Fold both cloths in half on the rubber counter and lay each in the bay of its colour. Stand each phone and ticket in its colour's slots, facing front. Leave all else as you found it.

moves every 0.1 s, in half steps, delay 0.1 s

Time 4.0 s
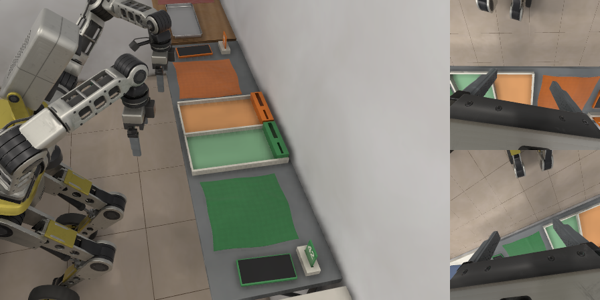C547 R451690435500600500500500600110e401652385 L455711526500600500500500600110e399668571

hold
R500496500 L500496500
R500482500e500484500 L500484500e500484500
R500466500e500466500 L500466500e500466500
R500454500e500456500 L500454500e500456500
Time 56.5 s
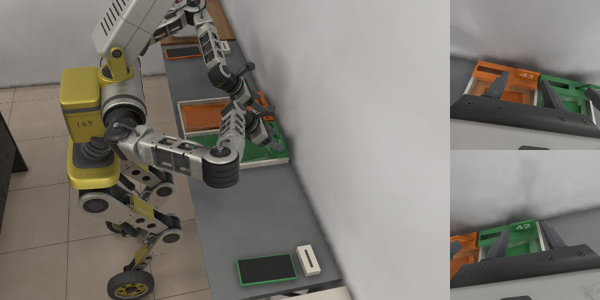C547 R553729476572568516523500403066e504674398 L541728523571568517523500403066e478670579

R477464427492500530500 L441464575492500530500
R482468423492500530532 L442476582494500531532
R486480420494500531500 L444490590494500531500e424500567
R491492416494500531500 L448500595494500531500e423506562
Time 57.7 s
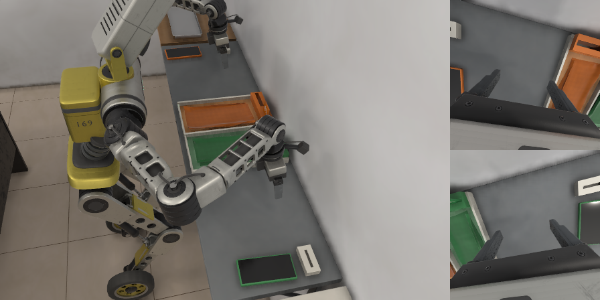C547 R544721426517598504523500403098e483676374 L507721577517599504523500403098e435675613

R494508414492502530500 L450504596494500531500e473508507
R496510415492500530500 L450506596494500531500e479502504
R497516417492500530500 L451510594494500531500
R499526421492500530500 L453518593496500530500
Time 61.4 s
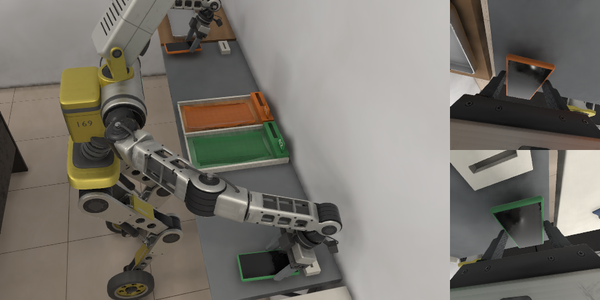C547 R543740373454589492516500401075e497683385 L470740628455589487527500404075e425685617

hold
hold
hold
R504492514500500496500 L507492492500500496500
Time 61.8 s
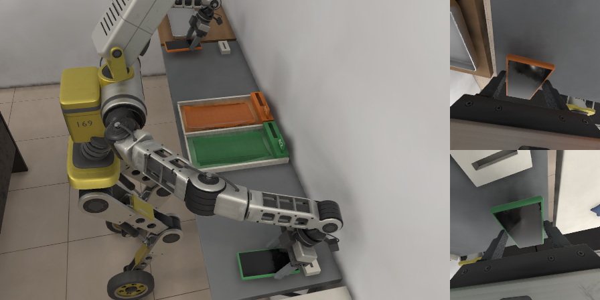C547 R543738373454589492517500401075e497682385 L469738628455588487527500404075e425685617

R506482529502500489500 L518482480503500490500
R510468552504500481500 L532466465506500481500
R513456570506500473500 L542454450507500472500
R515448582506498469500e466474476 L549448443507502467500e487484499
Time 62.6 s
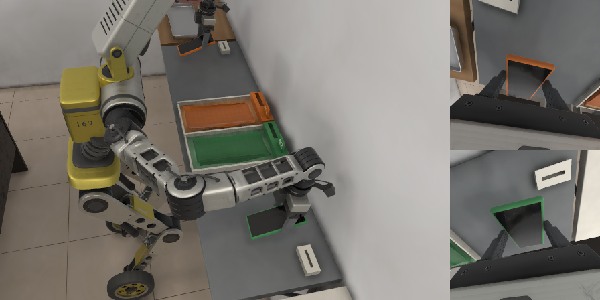C547 R548723401489599497518499402075e487675378 L486723609489599498527501404075e421681616

R507472596508498466500 L545472434507502467500
R509474597508498466500 L545474434507502467500
R508476599508498466500 L545476434508502466500
R505476600507498465500e506482510 L545476434508502466500
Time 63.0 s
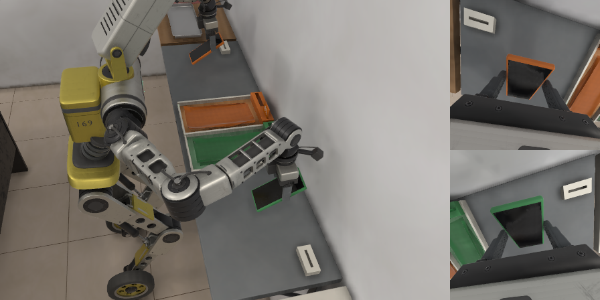C547 R550717422515599503518500402075e485674376 L496717595515599504526500403075e421680616

R502476600507498465500 L546476432508502466500
R496482599508498466500 L549482431508500466500
R491488601508498466500 L552488430508500466500e533478491
R485492602507498467500 L554490430508502466500e539474488
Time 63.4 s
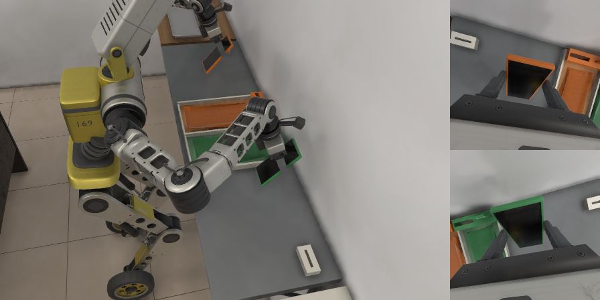C547 R549713444540591508520500402075e487671379 L506713580540591511525500403075e425677615

R482492603507498467500 L556490431508502466500
R482492603508498466500 L556492431507502467500
R482492603508498466500e540470560 L556492431508502466500
R483492601507498467500e543470573 L554492430508502466500
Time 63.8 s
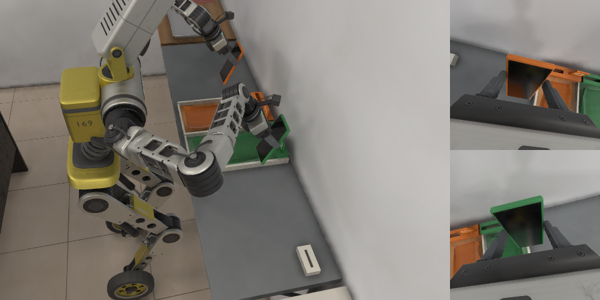C547 R546711466562577513521500402075e494666387 L518711565562577515524500403075e436672612

R488494601507498467500e545476586 L554494430508502466500
R500498601508498466500e546488596 L558496427508500466500
R511498597508498466500e543498598 L561500429507500467500
R525504581507500472500e535506584 L561504445506500473500
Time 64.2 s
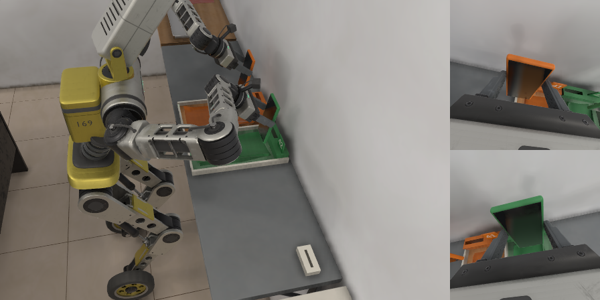C547 R545711489579558518522499403075e504661406 L531710549579558519523500403075e453669604

R535510564505500480500e526514568 L558510464506502481500
R535518539504500489500e517518539 L546518485504500489500
R529522514 L532524500
R518520501 L516520505
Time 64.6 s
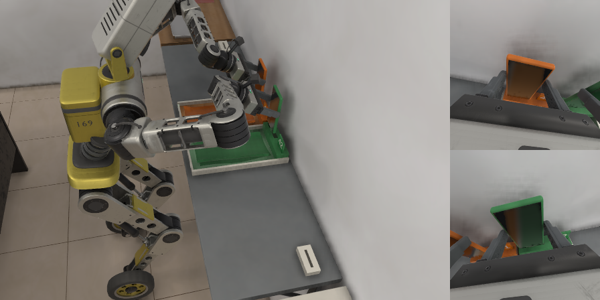C547 R550713501586547520522500403075e510664421 L541712542586547520523500403075e465671595

R505514499498500499500 L505514503
L499506502
hold
hold
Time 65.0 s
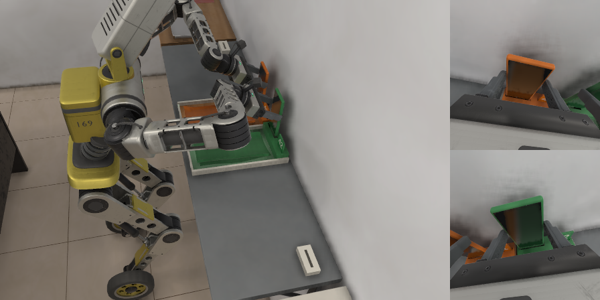C547 R552716501586547520522500403075e511666422 L543716542586547521523500403075e466674595

hold
hold
hold
R501498498
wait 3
R497500501501500498500 L500502500501500498500
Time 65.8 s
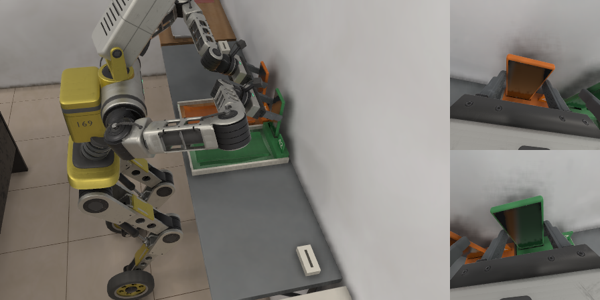C547 R553716500586547520522499403075e510666422 L543716542586547521523500403075e466674595

R496502502 L502504501
R497504501 L502506501
R498506499 L502504501499500497500
R498508499 L502506501
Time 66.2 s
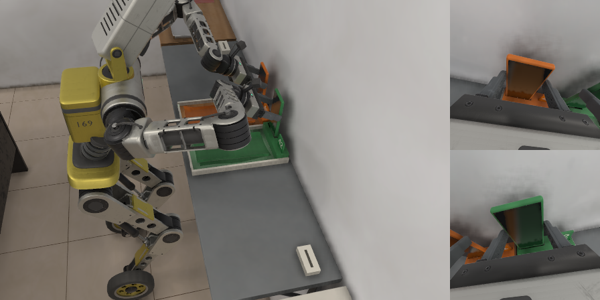C547 R552717501586546520522500403075e511666422 L543717542586547520523500403075e467674595

R500508500 L502508501
R502508501 L502510501501500498500
R500508500 L502508501
hold
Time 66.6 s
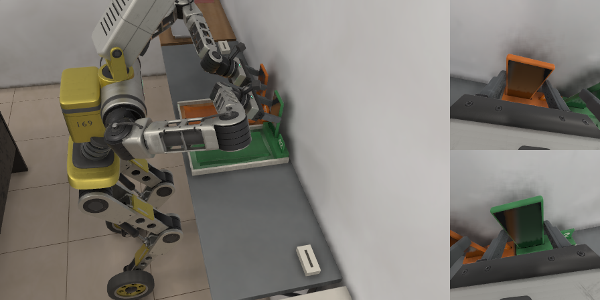C547 R552719501586546520522500403075e511668423 L543719543586547520523500403075e467675595

hold
hold
R500506500 L503506499
R500514500 L503514499
R502522501 L502522501
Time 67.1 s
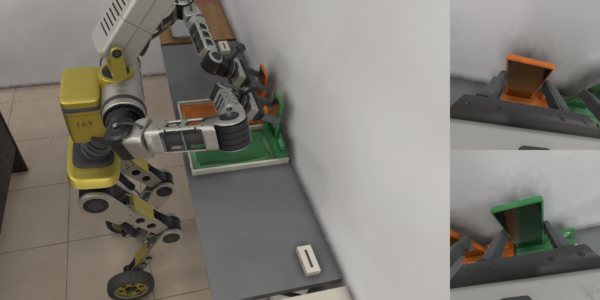C547 R552720501586546520522500403075e511668423 L543720542586547520523500403075e467676595

R502526501 L502524501e505510499
R500524500 L502522501e505504496
R500516500502498501517 L502524501500500500516e506506494
R500510500 L502526501e504510498
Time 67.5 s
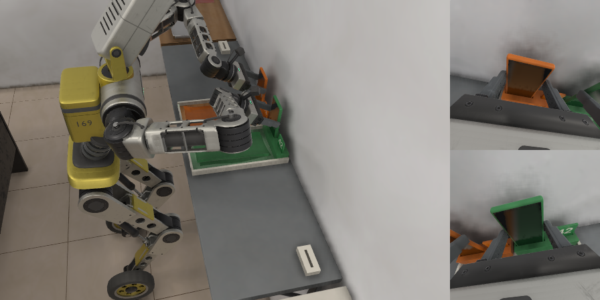C547 R552725501587546520522500403075e512671424 L543722542587545520523500403075e468677595

R502504501500500500500 Le504508498
hold
R498498499 L497498498
R489496496499500502500 L488494497501500503500
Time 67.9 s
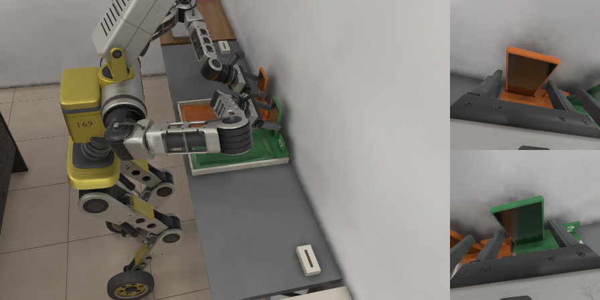C547 R552726501586546520523500403092e513672424 L544726543587546520523500403091e468678594

R472488493500500504500e495482497 L473488494499500506500
R450474490497500512500 L451474488497500512500
R436464484495500520500 L435464485496500519500
R431458483493500524500 L431458483493500524500
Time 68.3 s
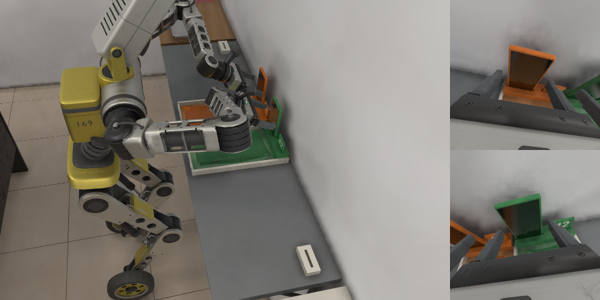C547 R546723499584550520523500403092e511668422 L538723541584550520523500403091e467676595

R437458485494500527500 L437458485494500527500
R453468489495500520500e483468486 L453468489495500520500
R472480493496500514500e488476493 L469480494496500514500
R487492499 L486492496
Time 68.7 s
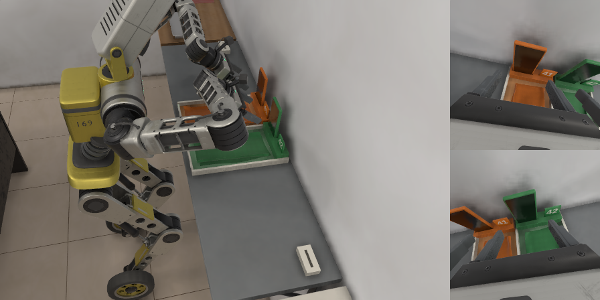C547 R533715496575564518523501403092e508661418 L525714538575564517522500403091e462669597

R496498500
L500500500
hold
hold
hold
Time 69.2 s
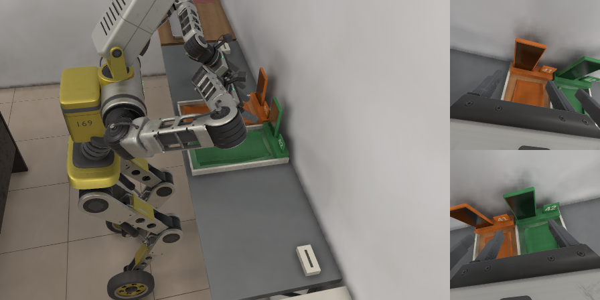C547 R531713496573567517523500403092e507660418 L523713538573566517522500403091e462668597

R502500501
hold
R502500501
hold
hold
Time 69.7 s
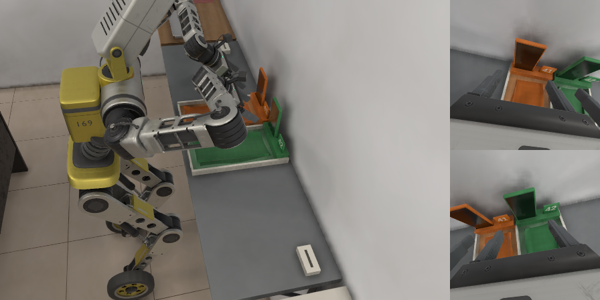C547 R532713496573567517523500403092e507660418 L523713538573566517522500403091e462668597

hold
hold
hold
hold
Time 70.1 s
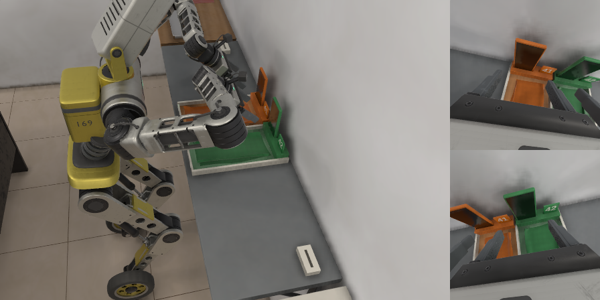C547 R532713496573567517523500403092e507660418 L523713538573566517522500403091e462668597

done
